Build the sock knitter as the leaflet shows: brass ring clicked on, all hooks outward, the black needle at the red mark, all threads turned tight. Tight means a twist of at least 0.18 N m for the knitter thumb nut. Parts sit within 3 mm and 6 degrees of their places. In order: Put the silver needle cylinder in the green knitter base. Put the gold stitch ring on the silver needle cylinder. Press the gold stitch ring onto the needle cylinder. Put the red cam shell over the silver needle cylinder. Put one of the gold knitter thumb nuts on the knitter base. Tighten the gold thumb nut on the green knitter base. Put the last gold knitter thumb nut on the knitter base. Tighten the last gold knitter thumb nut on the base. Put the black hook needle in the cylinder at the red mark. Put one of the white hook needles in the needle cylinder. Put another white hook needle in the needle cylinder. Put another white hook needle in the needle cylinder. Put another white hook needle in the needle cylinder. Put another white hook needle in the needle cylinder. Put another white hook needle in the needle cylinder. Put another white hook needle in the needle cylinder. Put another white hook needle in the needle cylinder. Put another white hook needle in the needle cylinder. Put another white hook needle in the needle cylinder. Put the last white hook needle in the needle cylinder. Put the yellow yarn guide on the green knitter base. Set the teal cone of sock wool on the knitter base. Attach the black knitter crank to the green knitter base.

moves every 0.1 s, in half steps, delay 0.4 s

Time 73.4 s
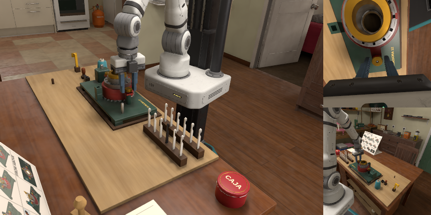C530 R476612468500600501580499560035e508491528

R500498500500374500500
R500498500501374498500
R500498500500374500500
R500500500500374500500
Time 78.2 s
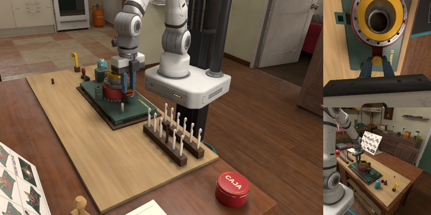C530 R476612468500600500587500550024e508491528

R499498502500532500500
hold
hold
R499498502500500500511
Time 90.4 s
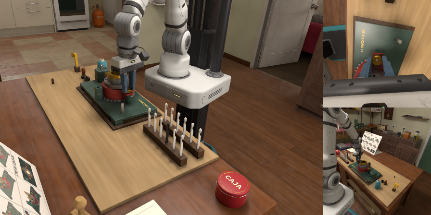C530 R476612468500600501426501432024e508491528

R498500499500628500500
R498500499500628500500
R498500499500628500500
R498498499500628500500
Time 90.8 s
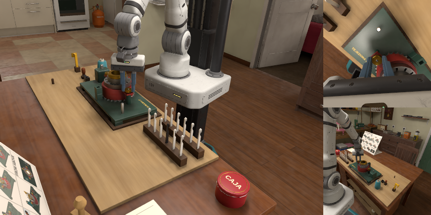C530 R476612468500600501401500515024e508491528

R498500499500628500500
R497498501500626500500
R497498501500626500500
R497498501500628500500
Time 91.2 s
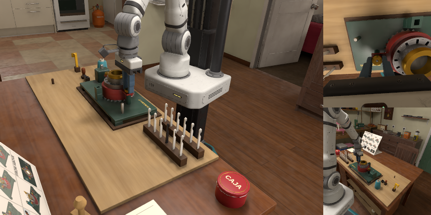C530 R476612468500600501460499592024e508491528

R497498501500628500500
R497498501500628500500
R497498501500628500500
R499498502502628501500
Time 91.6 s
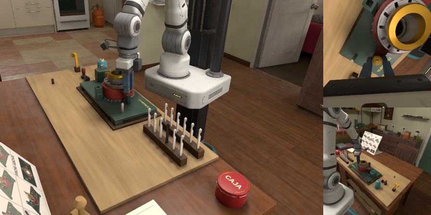C530 R476612468501600501547499588024e508491528

R499498502502628501500
R499498502500600500500
R499498502500554500500
hold
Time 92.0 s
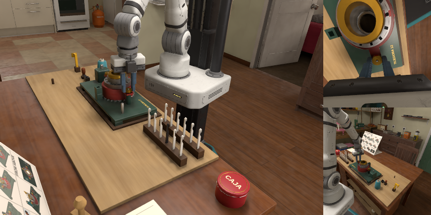C530 R476612468500600500598500519024e508491528

hold
hold
R499498502500498500511
hold
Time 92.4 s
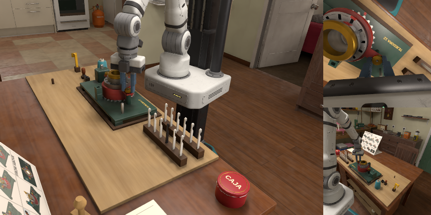C530 R476612468500600500596500473024e508491528

hold
hold
hold
hold
R500500500500474500500
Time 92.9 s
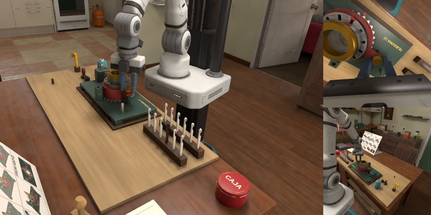C530 R476612468500600500596500473035e508491528

R500500500500428500500
R500500500500392500500
R500500500500378500500
R500500500500374500500
R500500500500374500500
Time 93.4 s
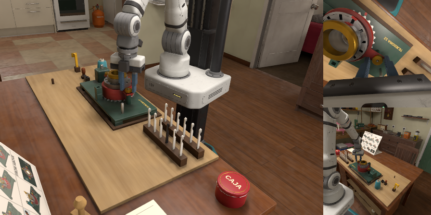C530 R476612468500600500599500485035e508491528

R500500500500374500500
R500500500500376500500
R500500500500376500500
R502500501500376500500
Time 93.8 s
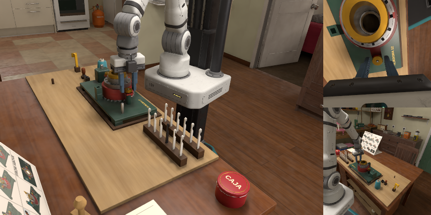C530 R476612468500600500576500565035e508491528

R502500501500374500500
R500498500500374500500
R500498500500376500500
R500500500500376500500
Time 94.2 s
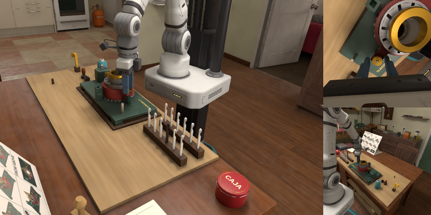C530 R476612468500600501499499600035e508491528

R500500500500376500500
R500500500500374500500
R500500500500400500465
R500500500500448500500
